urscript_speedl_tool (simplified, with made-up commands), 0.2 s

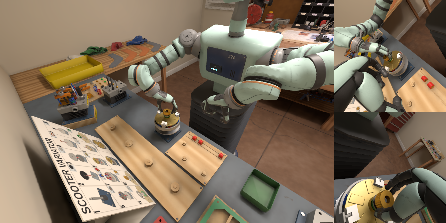R -18 444 513, 0 100 0, 98 0 -17, 38, tips 13 14 105, 20 65 106, 6 64 106. L 144 357 370, 0 100 0, 72 0 -69, 28, tips 13 -11 90, 13 -67 91, 5 -37 63. Base. Camera 580, -2 66 75, 100 4 0

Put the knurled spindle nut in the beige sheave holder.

right: speedl(in_tool([0.001, 0.000, 0.001, 0.02, 0.00, 2.08]), a=5)
right: rq_move(189)
right: set_thumb([0.001, 0.054, 0.000])
right: set_index([0.000, -0.056, 0.000])
right: set_middle([0.000, -0.030, 0.000])
left: speedl(in_tool([0.000, 0.000, 0.000, 0.00, 0.00, 0.00]), a=5)
left: rq_move(166)
left: set_thumb([0.000, 0.000, 0.000])
left: set_index([0.000, 0.000, 0.000])
left: set_middle([0.000, 0.000, 0.000])
set_base([0.000, 0.000, 0.00])
